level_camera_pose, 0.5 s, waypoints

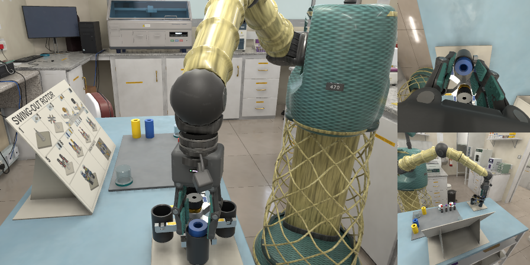R 0 349 445, 0 100 0, -98 0 20, 43. Camera 475, 0 37 93, 100 -1 0
R500587361500600500402500520043

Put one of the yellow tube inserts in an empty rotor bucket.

R500580364500600500402500520043
